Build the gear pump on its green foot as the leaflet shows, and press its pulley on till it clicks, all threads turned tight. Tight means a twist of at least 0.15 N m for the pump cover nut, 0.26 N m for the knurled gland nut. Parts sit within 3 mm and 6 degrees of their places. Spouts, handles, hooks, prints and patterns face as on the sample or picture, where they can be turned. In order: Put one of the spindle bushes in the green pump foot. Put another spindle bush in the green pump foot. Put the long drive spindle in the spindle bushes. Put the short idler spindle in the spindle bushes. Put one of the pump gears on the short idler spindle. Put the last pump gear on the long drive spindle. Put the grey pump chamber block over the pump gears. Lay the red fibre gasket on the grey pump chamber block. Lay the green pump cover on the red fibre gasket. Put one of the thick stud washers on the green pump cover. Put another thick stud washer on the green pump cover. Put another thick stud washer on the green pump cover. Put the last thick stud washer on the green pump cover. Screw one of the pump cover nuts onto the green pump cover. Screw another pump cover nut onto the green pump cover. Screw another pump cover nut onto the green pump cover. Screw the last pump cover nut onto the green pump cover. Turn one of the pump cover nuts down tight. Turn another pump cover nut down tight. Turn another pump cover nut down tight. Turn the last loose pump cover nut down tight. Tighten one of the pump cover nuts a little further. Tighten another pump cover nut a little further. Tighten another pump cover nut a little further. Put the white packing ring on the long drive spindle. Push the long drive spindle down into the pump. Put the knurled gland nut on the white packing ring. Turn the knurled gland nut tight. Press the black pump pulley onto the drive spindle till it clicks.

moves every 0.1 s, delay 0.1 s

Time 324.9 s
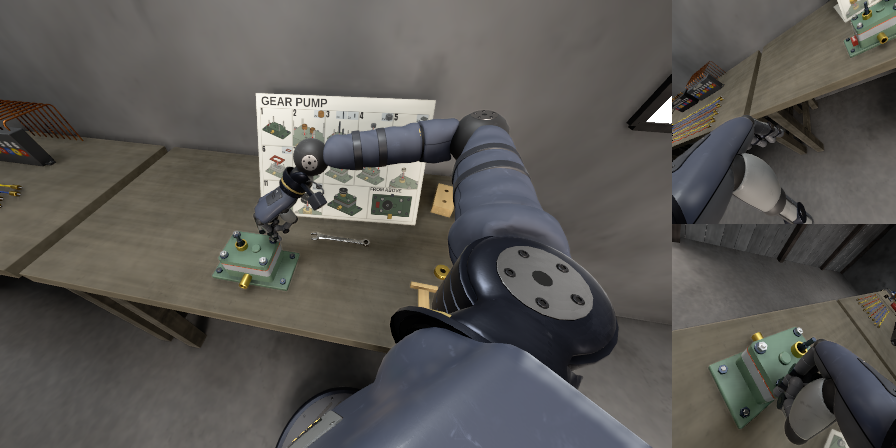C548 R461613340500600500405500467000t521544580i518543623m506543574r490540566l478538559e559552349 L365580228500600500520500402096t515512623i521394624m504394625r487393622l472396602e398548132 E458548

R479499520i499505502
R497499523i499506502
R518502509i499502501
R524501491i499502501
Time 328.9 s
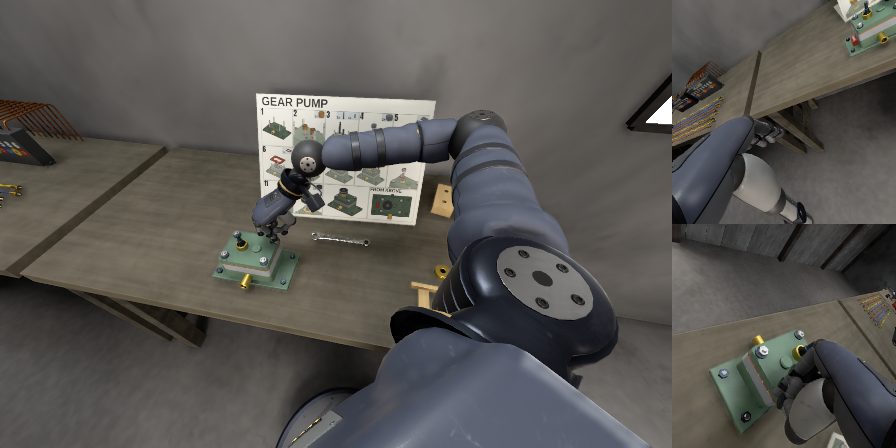C548 R459614338501600499406500467000t521544580i518544623m506543574r490540566l478538559e558553349 L365580228500600500520500402096t515512623i521394624m504394625r487393622l472396602e398548132 E458548

R478498517i498507502
R498501518i499506502
R520502510i500501500e517498496
R528500495i500499500e527497493 L503498500
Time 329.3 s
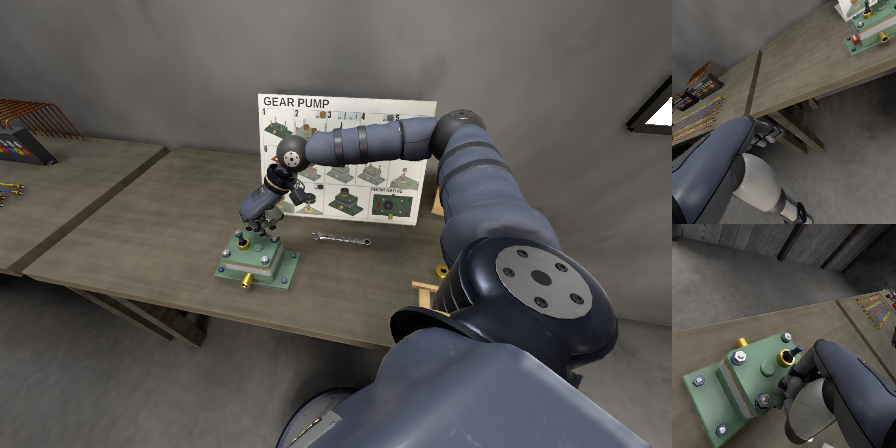C548 R457614344501600500405501467000t521544580i517551625m506543574r490540566l478538559e559553349 L366581228500600500520500402096t515512623i521394624m504394625r487393622l472396602e400548132 E458548

R522498484i500498499e521498494
R501500481e501498500
R480499488
R474500506i500499500
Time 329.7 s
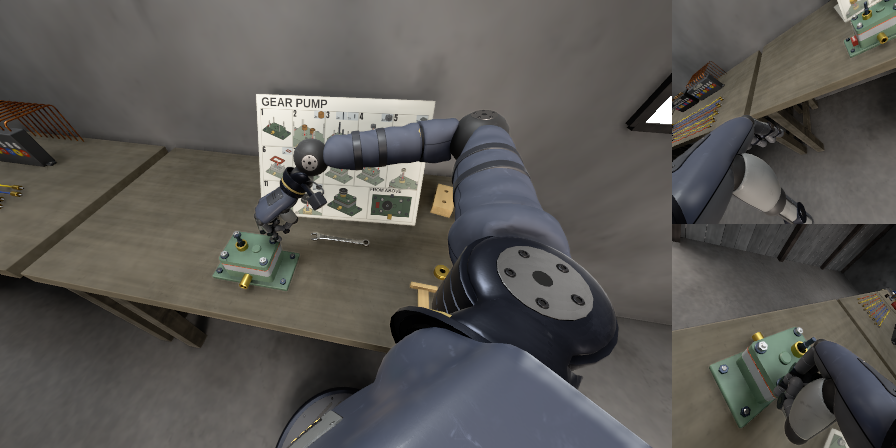C548 R460614339501600500405501467000t521544580i519540621m506543574r490540566l478538559e559552349 L365580228500600500520500402096t515512623i521394624m504394625r487393622l472396602e398548133 E458548

R479499520i499504502
R497499524i498509504
R512499522i498511505
R516501512i498511505
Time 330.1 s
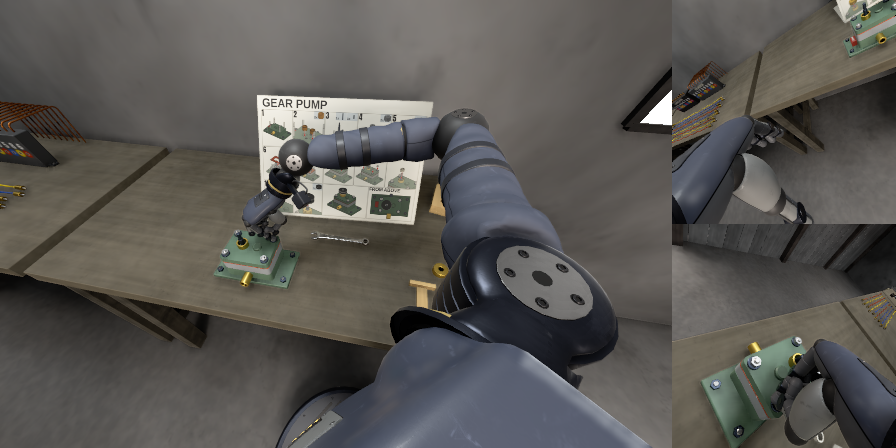C548 R458613341501600498406501467000t521544580i519540621m506543574r490540566l478538559e559553352 L365580228500600501521501402096t515512623i521394624m504394625r487393622l472396602e398548135 E458548

R512503502i498507503
R496503498 L500500504
R480501498i498507502
R474498506i498509503
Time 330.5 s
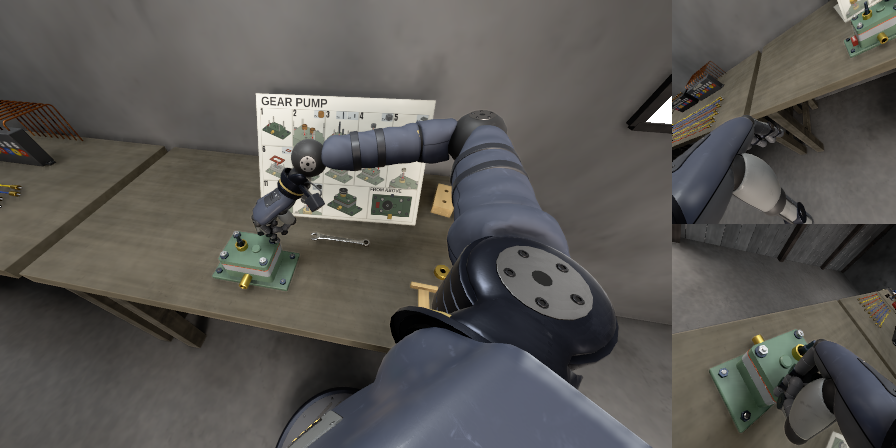C548 R459614339501600499405501467000t521544580i519540622m506543574r490540566l478538559e558553349 L365580228500600500520500402096t515512623i521394624m504394625r487393622l472396602e398548132 E458548

R477497516i498511504e480497505
R498501520i498508502
R519501511i500498499
R528499496i501496499
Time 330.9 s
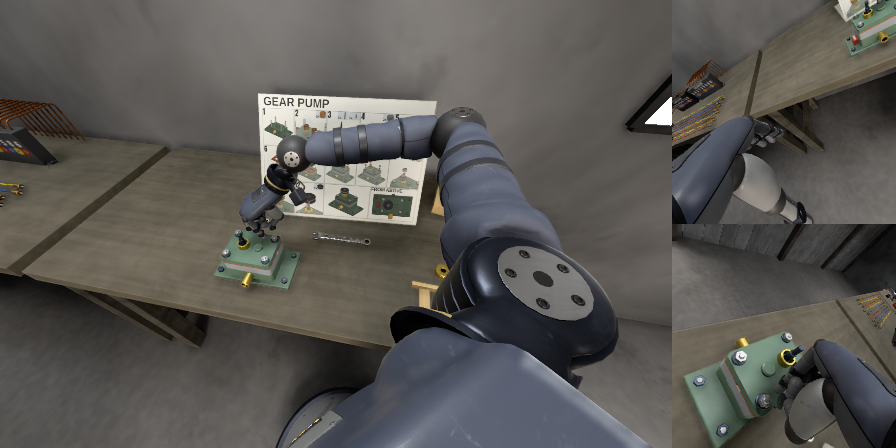C548 R459614344501600500405500468000t521544580i517551626m506543574r490540566l478538559e559553349 L366581228500600500520500402096t515512623i521394624m504394625r487393622l472396602e400548132 E458548

R522498484i501497499
R501500481i500499500
R480500487
R474499501i500499500
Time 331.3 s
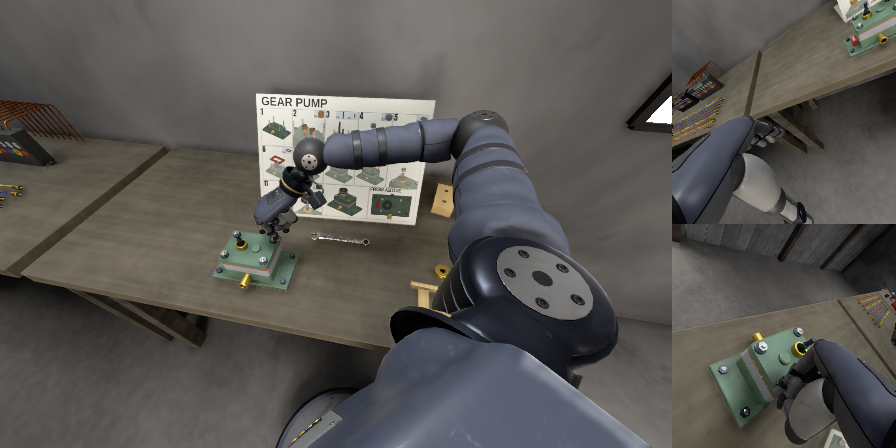C548 R461613340500600500405500467000t521544580i518544623m506543574r490540566l478538559e559553349 L365580228500600500520500402096t515512623i521394624m504394625r487393622l472396602e398548133 E458548

R478498514i499505502
R489497522i499506502
R500497518i499503501
R504496510i500502501
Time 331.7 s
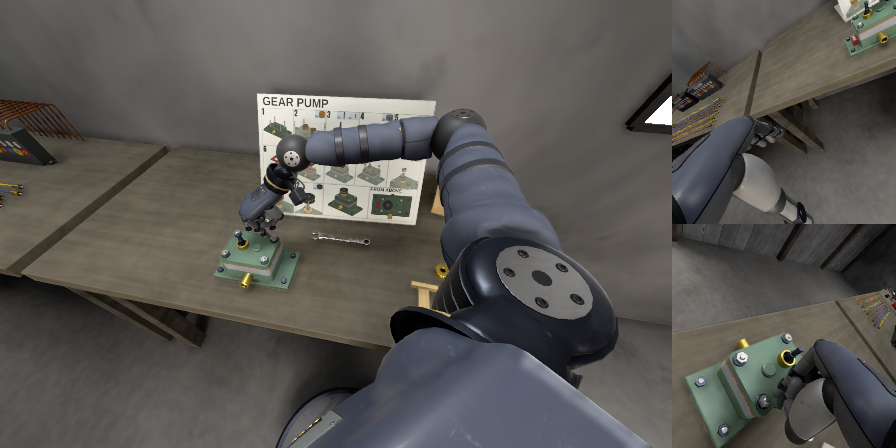C548 R455612344500600500405500467000t521544580i518546624m506543574r490540566l478538559e556553350 L366580228500600500520500402096t515512623i521394624m504394625r487393622l472396602e399548132 E458548

hold
hold
hold
hold
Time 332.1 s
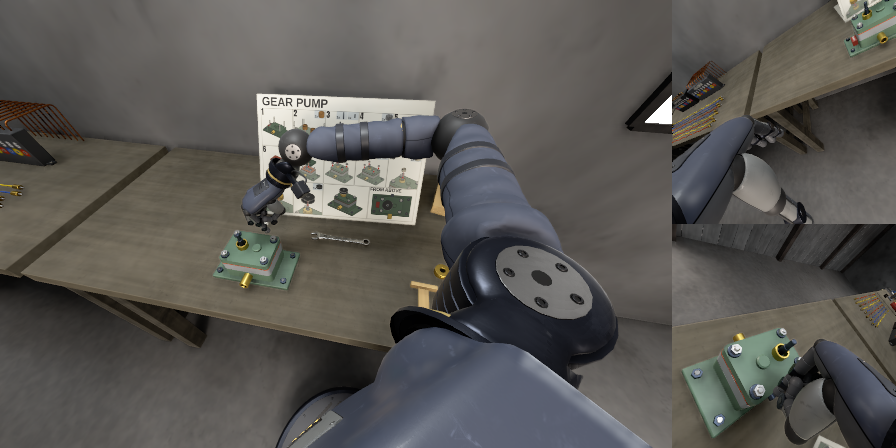C548 R455611346500600500405500467000t521544580i518548624m506543574r490540566l478538559e556553350 L366580228500600500520500402096t515512623i521394624m504394625r487393622l472396602e399548132 E458548

hold
R497503494e496497501
R495505491
R506504496
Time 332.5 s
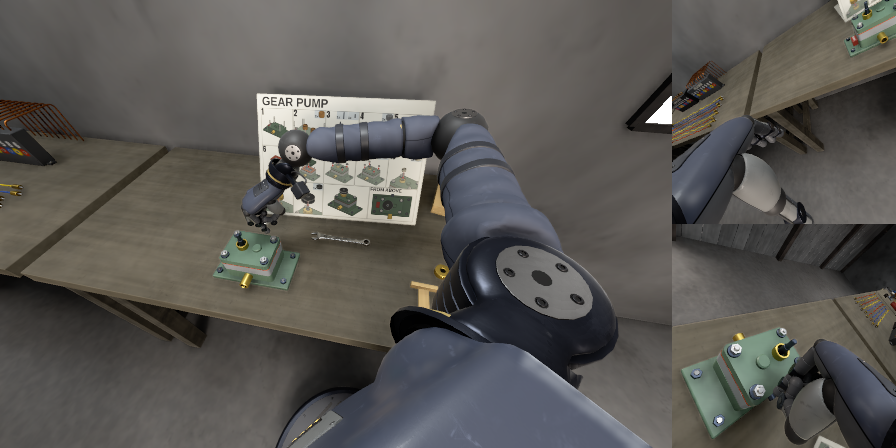C548 R454613344500600500405500468000t521544580i518548624m506543574r490540566l478538559e554553350 L365580228500600500520500402096t515512623i521394624m504394625r487393622l472396602e399548132 E458548

R521502501
R526500495
R522500485
R503501481
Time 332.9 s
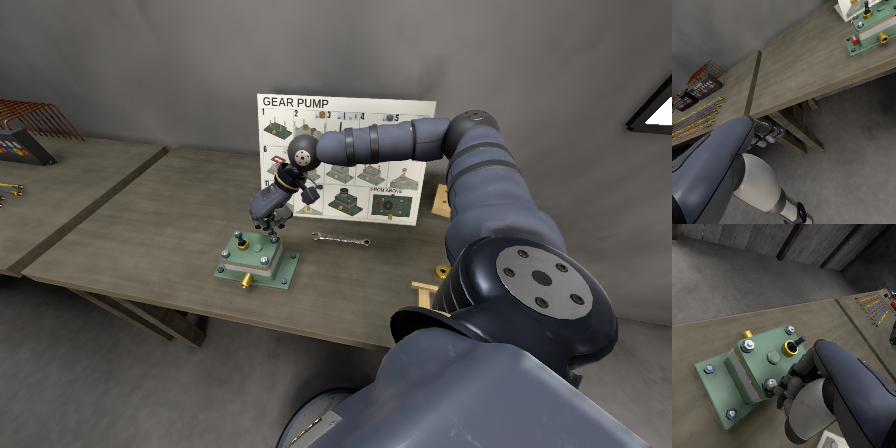C548 R463613342500600500405500468000t521544580i517548625m506543574r490540566l478538559e563553347 L365580227500600500520500402096t515512623i521394624m504394625r487393622l472396602e399548131 E458548

R483501485
R474499504500499500500
R479500519i499505502
R497501522i498509504e498498501
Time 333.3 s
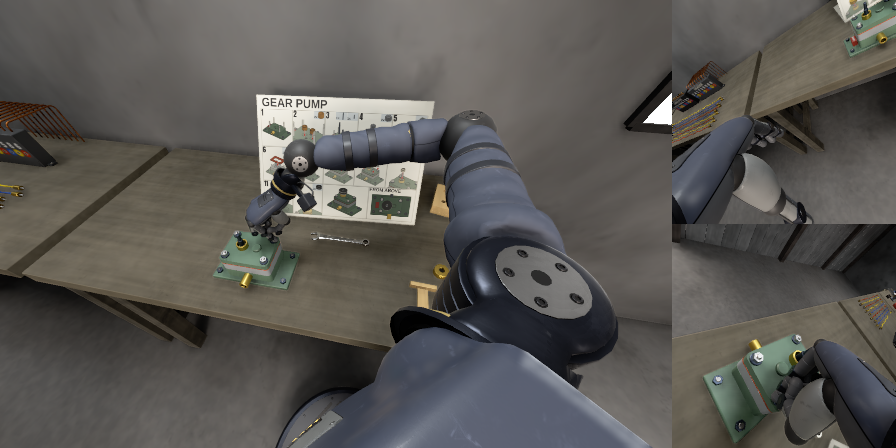C548 R456612343500600500406500467000t521543581i519536619m506543574r490540566l478538559e556554351 L365580228500600501521501402096t515512623i521394624m504394625r487393622l472396602e399548134 E458548

R515505508i498511505
R521501491i499505502
R516498479i499504501
R498499480i499505502
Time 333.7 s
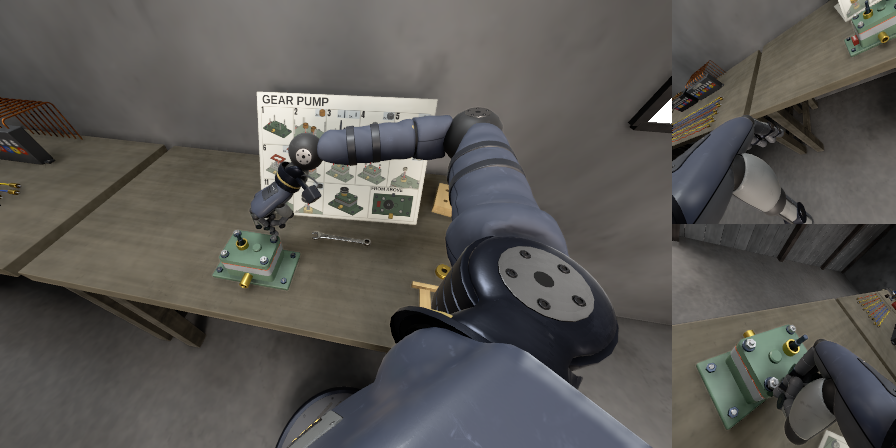C548 R462612342500600500405500467000t521544580i518545624m506543574r490540566l478538559e563552347 L366579227500600500520500402096t515512623i521394624m504394625r487393622l472396602e399548132 E458548

R479499494i499504501
R474501509i500502501
R480501519i500503501
R501501516i500501500
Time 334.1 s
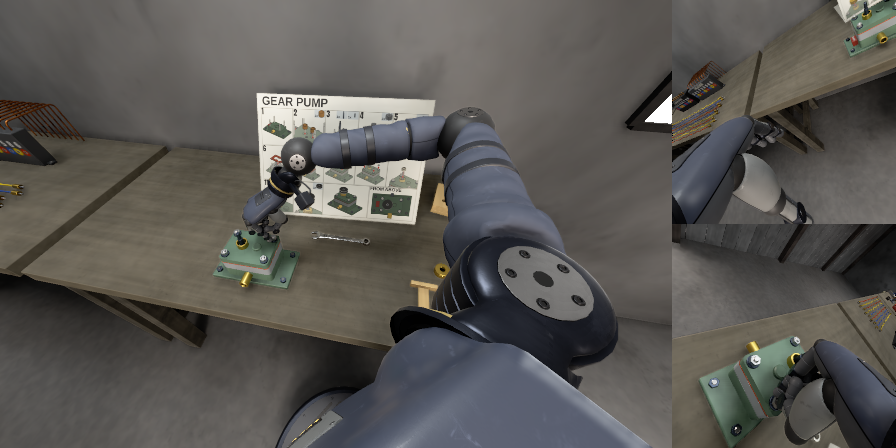C548 R456613341500600500406500467000t521544580i517548625m506543574r490540566l478538559e555553351 L366580228500600500521500402096t515512623i521394624m504394625r487393622l472396602e399548133 E458548

R521499507
R527498494e525495494
R521499485i500499500e519495494
R501501481
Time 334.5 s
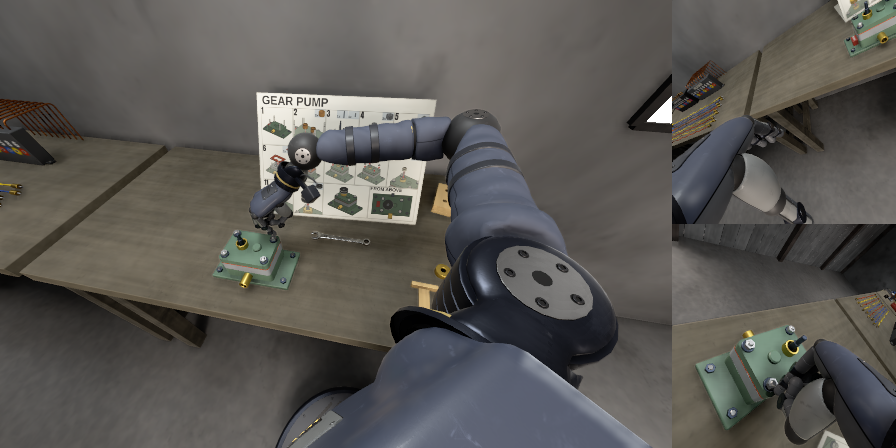C548 R462612344499600501405499468000t521544580i517551625m506543574r490540566l478538559e563552348 L365580228500600500521500402096t515512623i521394624m504394625r487393622l472396602e399548132 E458548

R482501485
R475499504i500501500
R481501520i499505502
R497501522i498512505
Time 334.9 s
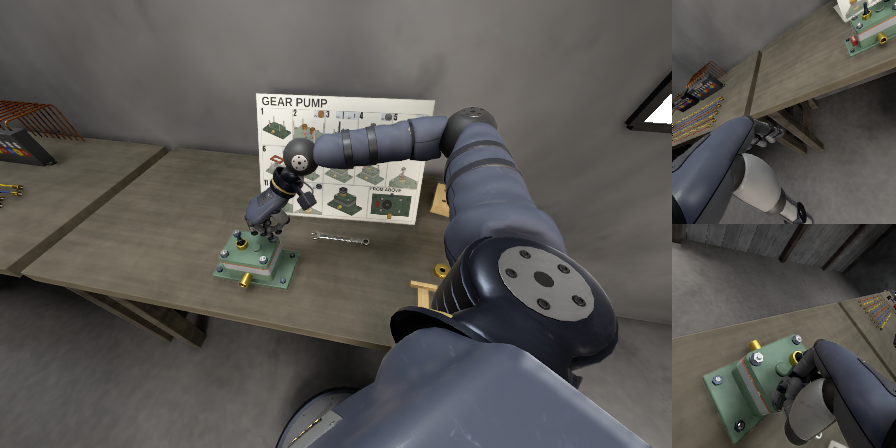C548 R457612340501600499406501467000t521542581i519536620m506543574r490540566l478538559e556553351 L365580228500600501520501402096t515512623i521394624m504394625r487393622l472396602e398548134 E458548

R511501518i497515506
R515503508i497514505
R512504496
R498505490i498509503
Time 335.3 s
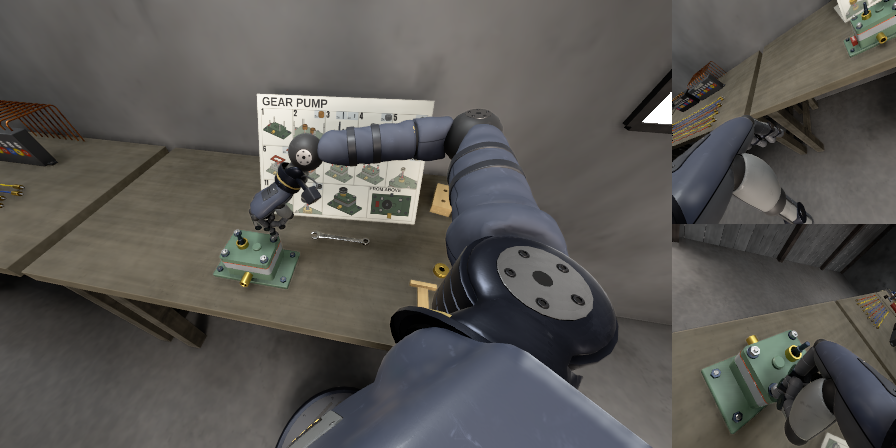C548 R462612341499600500406499467000t521544580i517546624m506543574r490540566l478538559e563553348 L366580228500600500520500402096t515512623i521394624m504394625r487393622l472396602e399548132 E458548

R481500495i498508502
R476497505i498508502
R479498514e482496505
R491499518i500501501
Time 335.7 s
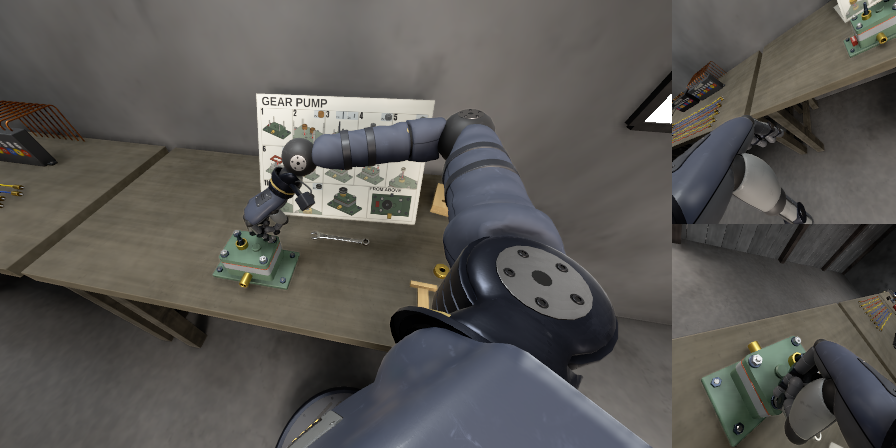C548 R455612342500600500406500467000t521544580i516553626m506543574r490540566l478538559e556552351 L366580228500600500521500402096t515512623i521394624m504394625r487393622l472396602e399548133 E458548

R502495517i500498500
R506495509
Ri501495499
R499500500
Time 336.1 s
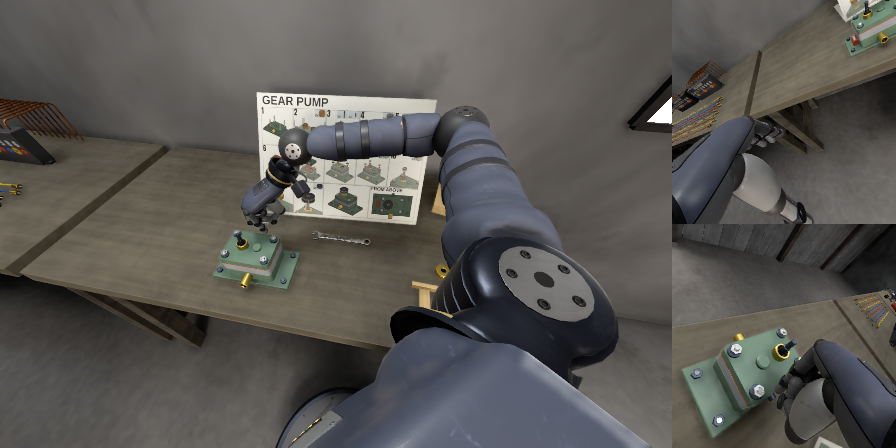C548 R456611346500600500406500467000t521544580i517551625m506543574r490540566l478538559e555552350 L365579228500600500520500402096t515512623i521394624m504394625r487393622l472396602e398548132 E458548

hold
hold
hold
R501496499
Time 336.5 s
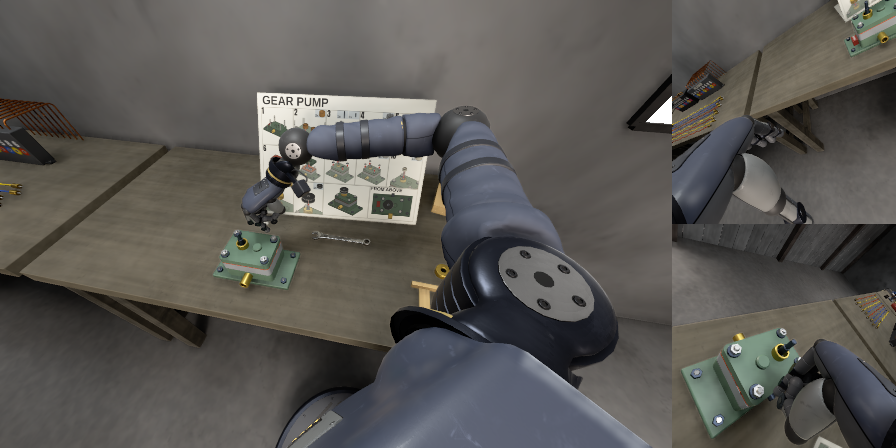C548 R456611346500600500406500467000t521544580i517548624m506543574r490540566l478538559e556552350 L365580228500600500520500402096t515512623i521394624m504394625r487393622l472396602e399548132 E458548

R500493499
R499494500
hold
hold
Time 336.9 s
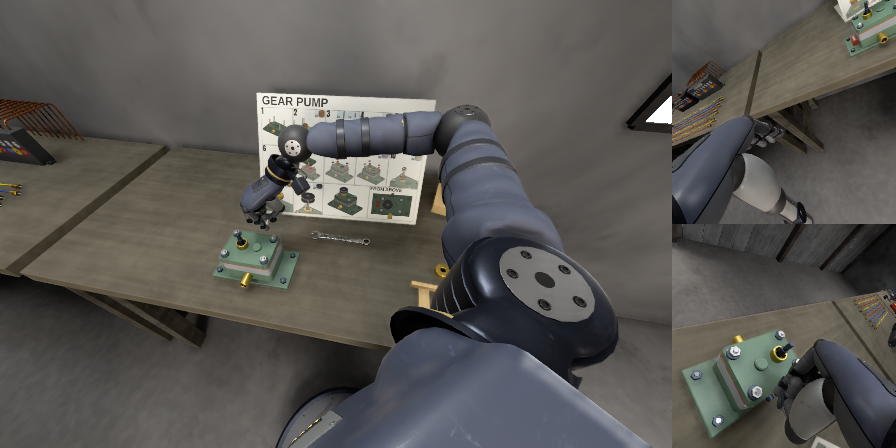C548 R455609346500600500406500467000t521544580i517548624m506543574r490540566l478538559e556551350 L366580228500600500520500402096t515512623i521394624m504394625r487393622l472396602e399548132 E458548

hold
Rt499500502i499503501
Rt499498518i498517504
Rt496481538i497537504
Rt496458540i499548499l501501500
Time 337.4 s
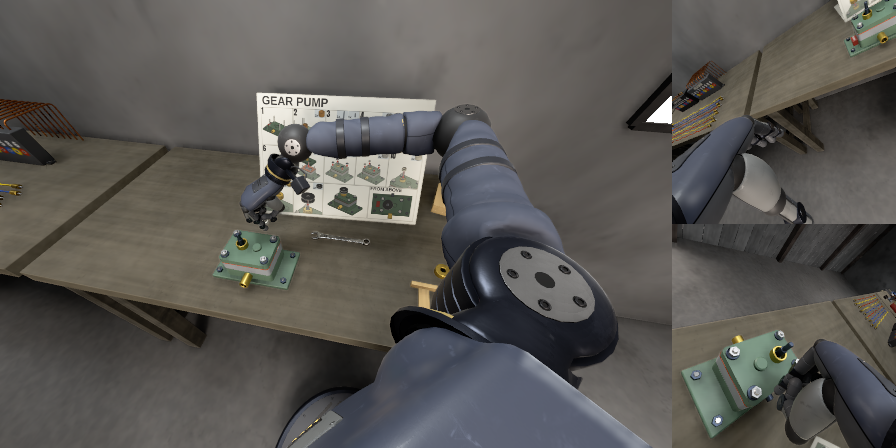C548 R455609346500600500406500467000t520541601i515566628m506543574r490540566l478538559e556551350 L365580228500600500520500402096t515512623i521394624m504394625r487393622l472396602e399548132 E458548

Rt496449522i500539495
Rt498464505
Rt499483498
Rt499493498
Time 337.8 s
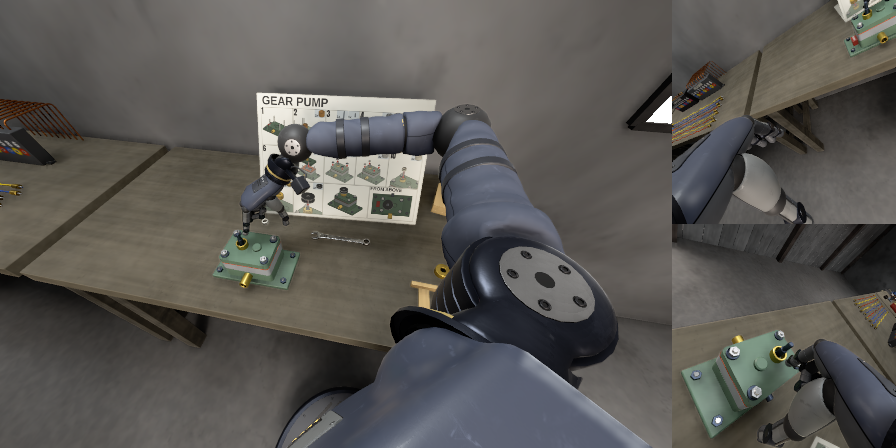C548 R455609346500600500406500467066t516491624i515601625m506543574r490540566l478539559e556551350 L365580228500600500520500402096t515512623i521394624m504394625r487393622l472396602e399548132 E458548

Rt500497499
Rt500498500
hold
hold
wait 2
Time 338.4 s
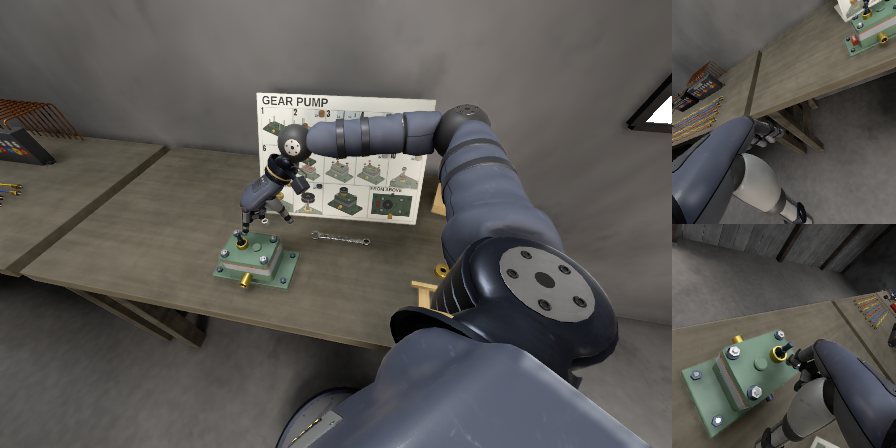C548 R455609346500600500406500467069t515488623i515601625m506543574r490540566l478539559e556551350 L365580228500600500520500402096t515512623i521394624m504394625r487393622l472396602e399548132 E458548

R501500500500504500500t500509501i500497500
R501500500500508500500t500516501i500490500
R501500499500512500500t500515499
R502500498500515500500t500511494i500494498
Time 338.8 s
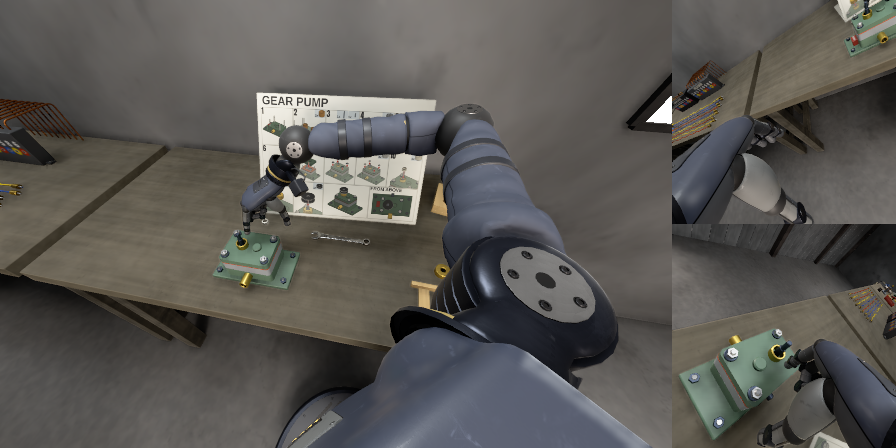C548 R456609346500600500403500477050t515502624i515591626m506543574r490540566l478539559e557551350 L365580228500600500520500402096t515512623i521394624m504394625r487393622l472396602e399548132 E458548

R503500497500516500500t500511486i500492487
R503501497500517500500t501510485i501488482
R503501497500517500500t501511489i501490485
R503501497500517500500t501512495i501491494
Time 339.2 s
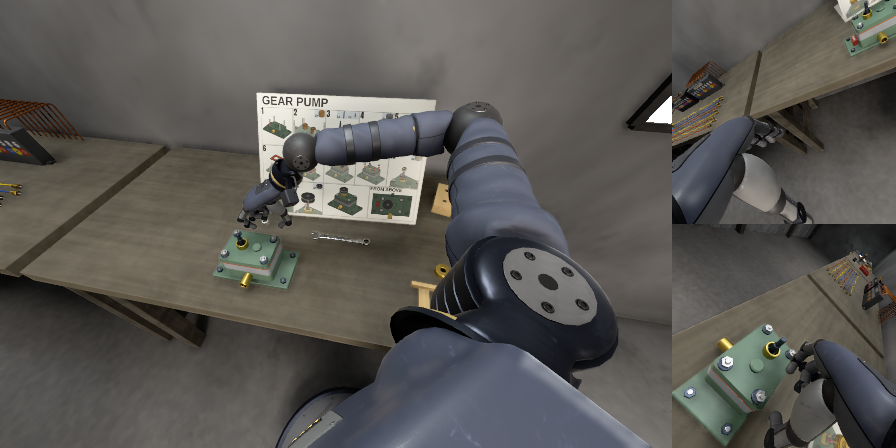C548 R457609345500600500400500502029t517516608i516577609m506543574r490540566l478539559e560550349 L365580228500600500520500402096t515512623i521394624m504394625r487393622l472396602e399548132 E458548

R503501497500518500500t501511498i501490499
R503501497500518500500t500506500i500496500e501498500
R503501497500517500500t500504498i501495498m500500498r500500498l501500499
R503501496500517500500t500495500i501496500m501500500r500501500l501500500
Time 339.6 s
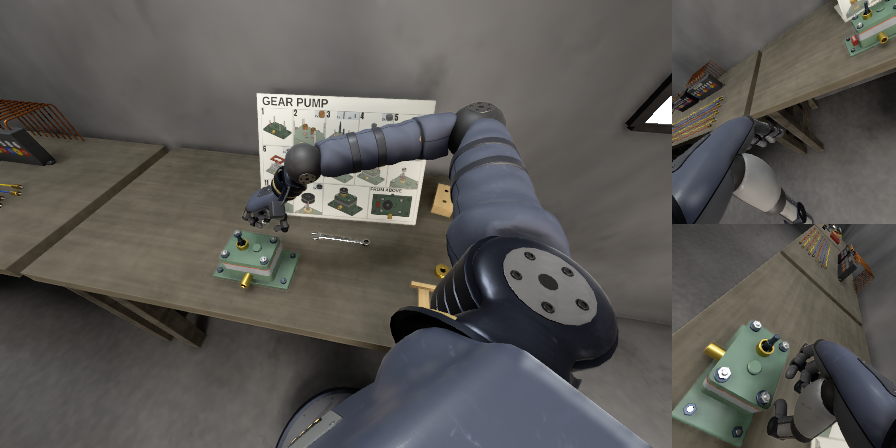C548 R458611343500600500405500531014t517527606i517568607m506543573r490540565l479539559e561550349 L365581228500600500520500402096t515512623i521394624m504394625r487393622l472396602e399548132 E458548

R503501496500518500500t500499500i500495500
R502501497500518500500t500501501i500497501m500500501r500500501 L500500500
R502503498500516500500t500504500i500498500
R501504499500514500500t500504500
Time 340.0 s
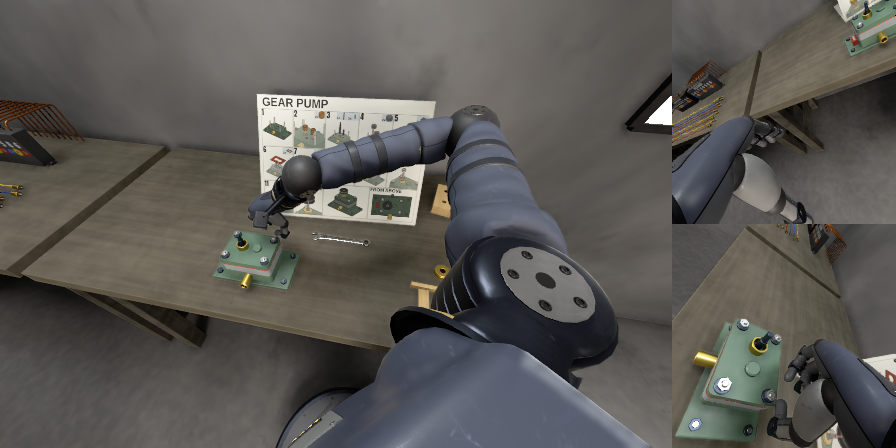C548 R459611342500600500414500551012t517527607i517565608m506543574r490540566l479539559e559552349 L365581228500600500520500402096t515512623i521394624m504394625r487393622l472396602e399548132 E458548

R501506499500510500500t501509496i502490496m500500498r500500498l500500499e493501503
R500507499500506500500t500502500i500499500m500501500r500500499l500500501e494500501
R500505500500503500500t501503499i501497499m500500499r500500499l500500499
Rt500497502i499505502m500500501r500500501l500500501
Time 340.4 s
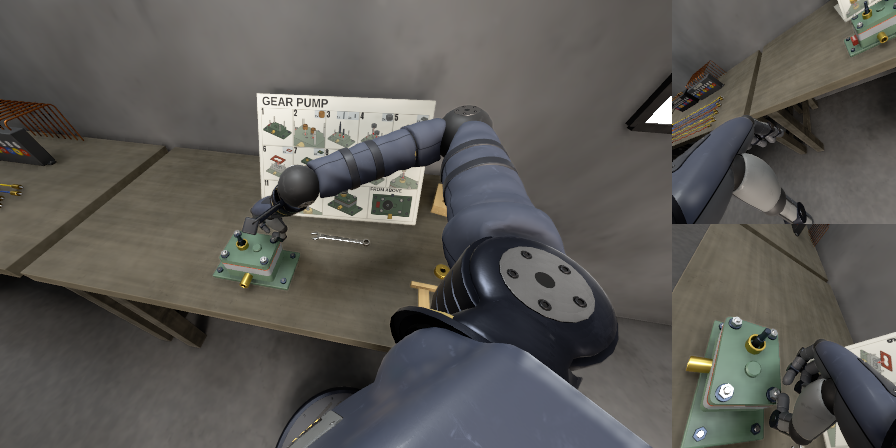C548 R459613342500600500420499560005t517532606i518561607m506544573r490540565l479539559e556552350 L366580228500600500520500402096t515512623i521394624m504394625r487393622l472396602e399548132 E458548

Rt500498501
Rm500500501
hold
R500502500
R501505500
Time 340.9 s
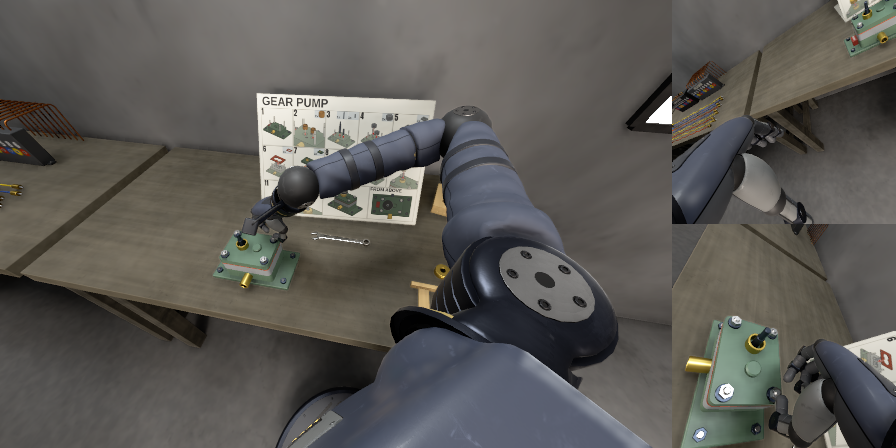C548 R459613342500600500420499560009t517530607i518564608m506544574r490540566l478539560e556552350 L365580228500600500520500402096t515512623i521394624m504394625r487393622l472396602e399548132 E458548

R501508499
R501508499
R500506500
R500504500
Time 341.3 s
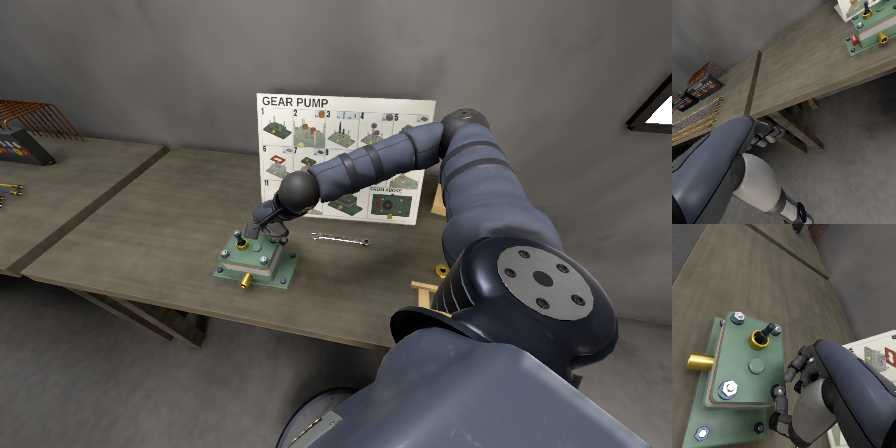C548 R460616342500600500420500560009t517530607i518564608m506544574r490540566l478539560e556553350 L365580228500600500520500402096t515512623i521394624m504394625r487393622l472396602e399548132 E458548

R500502500
hold
hold
R500500500499500499500t500505500i500495500
hold
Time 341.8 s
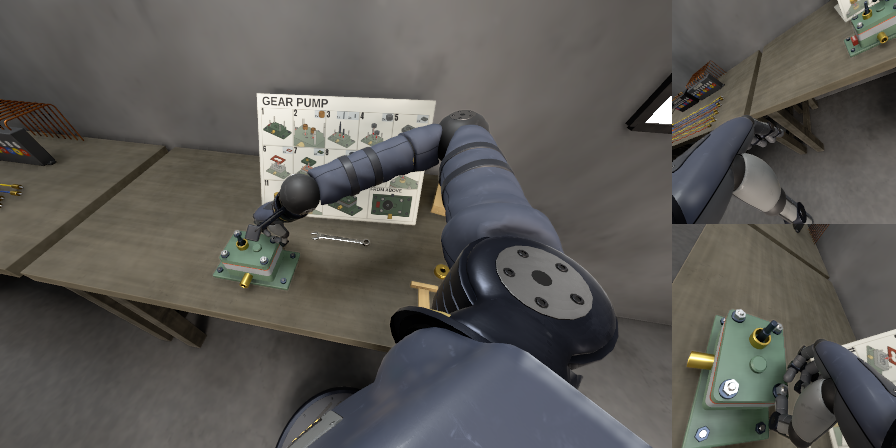C548 R460617342500600500420500560008t517530607i518564608m506544574r490540566l478539560e556554350 L365580228500600500520500402096t515512623i521394624m504394625r487393622l472396602e399548132 E458548

R500500500500499500500i501495500
Rt500498500i501495500
R500500501500500500500i501495500
Rt501503497i501496497r500500499l500500499
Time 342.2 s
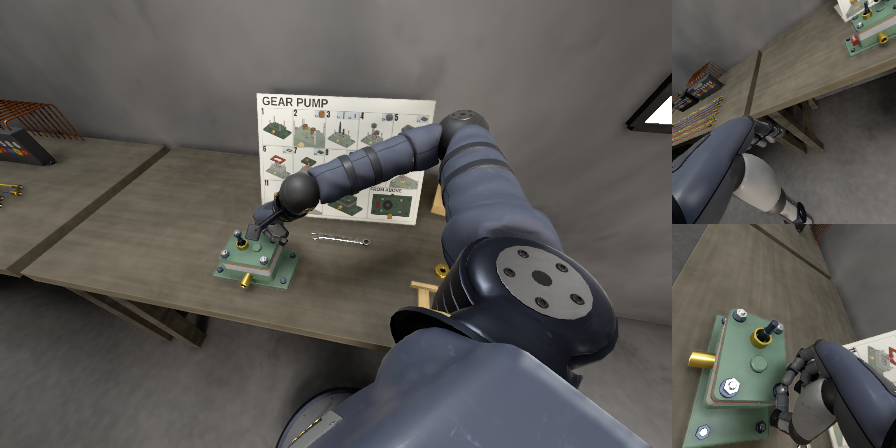C548 R460617342500600500420500560004t517532607i519558609m506544574r490540566l478539560e556553350 L365580228500600500520500402096t515512623i521394624m504394625r487393622l472396602e399548132 E458548

Rt501514493i502488492m500500497r500500497l501500497
Rt503522487i504482486
Rt503523486i505479484m500500497r500500497l501500497
Rt503524484i505477483m500500497r500500497
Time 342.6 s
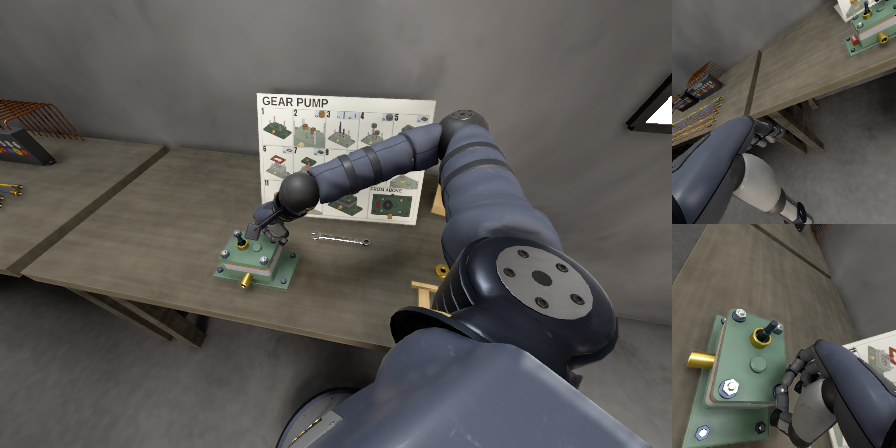C548 R460617342500600500420501560002t518533606i518557608m506544571r490540563l479539557e556553350 L365580228500600500520500402096t515512623i521394624m504394625r487393622l472396602e399548132 E458548

Rm500500497r500500497l501500498
Rt503524484m500500497r500500497l500500498
R500501500500501500500i505477482m500500497r500500497l500500498
R500501500500502500500
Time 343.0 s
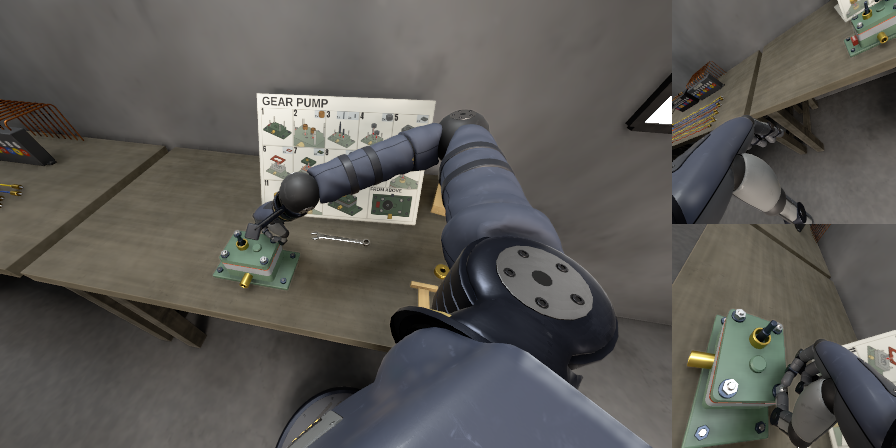C548 R460617342500600500420500560002t518534607i519557609m506544568r490540560l479539554e556553350 L365580228500600500520500402096t515512623i521394624m504394625r487393622l472396602e399548132 E458548

R500501500500504500500m500500497r500501498l500501498
R500501500500507500500
R500501500500512500500
R500501500500515500500m500501498r500501499l500501499
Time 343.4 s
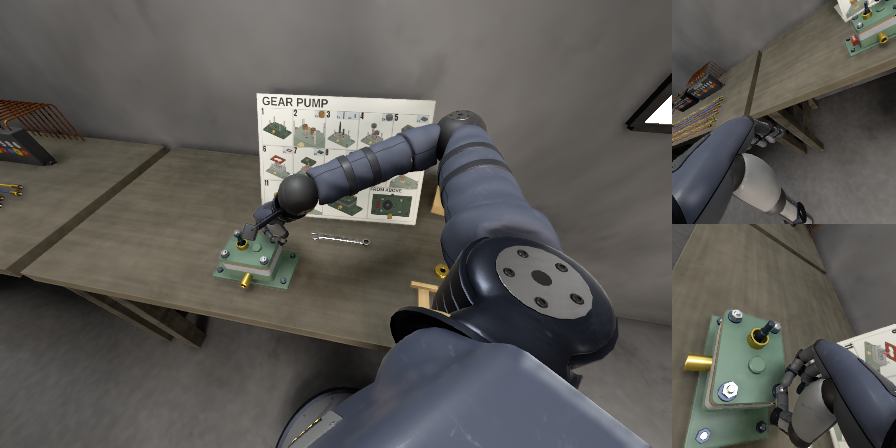C548 R460617342500600500425500567002t518534607i519557609m506544564r490541558l478540552e554554351 L365580228500600500520500402096t515512623i521394624m504394625r487393622l472396602e399548132 E458548

R500501500500517500500
R500501500500517500500
R500501500500511500500r499501499l500501499e490498502
hold
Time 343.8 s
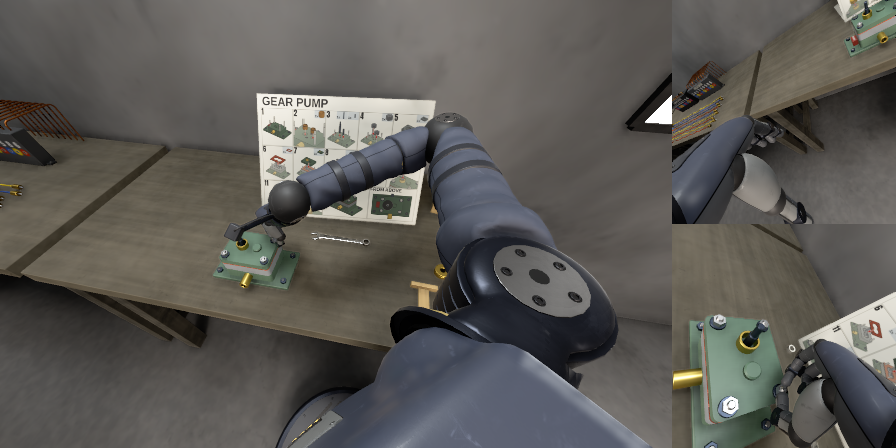C548 R460617342500600500443500582002t518534607i519557609m506545563r490541557l478541551e549555351 L365580228500600500520500402096t515512623i521394624m504394625r487393622l472396602e399548132 E458548

hold
hold
R500501500500507499500
R500501500500515499500
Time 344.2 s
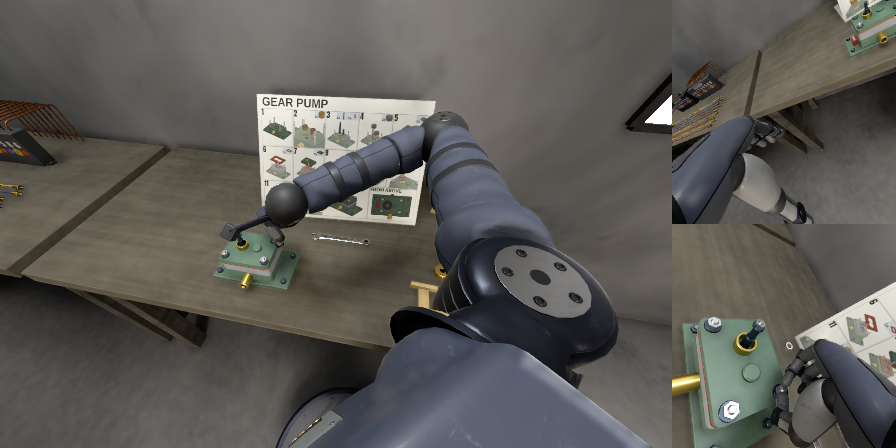C548 R460617342500600500447501585002t518534607i519557609m506545563r490542556l478542551e547555352 L365580228500600500520500402096t515512623i521394624m504394625r487393622l472396602e399548132 E458548

R500501499500522500500
R500501499500527500500
R500501499500530500500
R500501499500529500500e471506499
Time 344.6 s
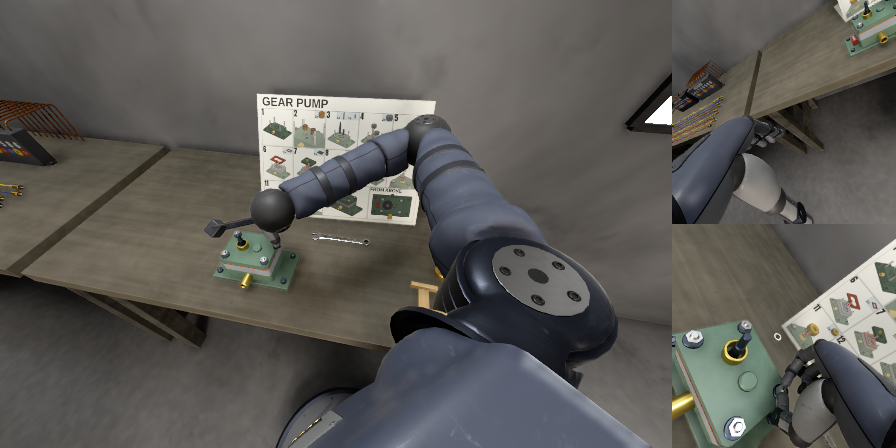C548 R460617341500600499482501598002t517534607i519557609m506545563r490542556l478542551e537558352 L365580228500600500520500402096t515512623i521394624m504394625r487393622l472396602e399548132 E458548

R500501499500525500500
R500501499500519499500e480497499
R500501500500511499500
R500501500
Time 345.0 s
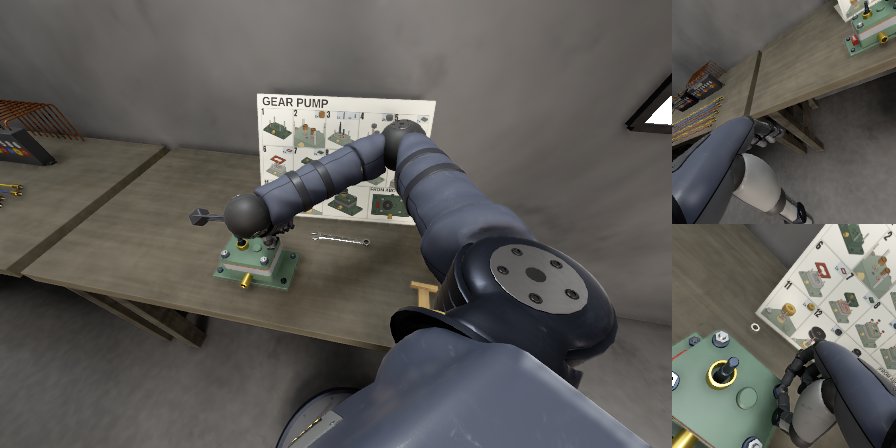C548 R460617341500600500510500599002t516534607i519557609m506545563r490542556l478542551e529557352 L365580228500600500520500402096t515512623i521394624m504394625r487393622l472396602e399548132 E458548

hold
hold
Rt502513493i502487492
Rt500501500i500499500
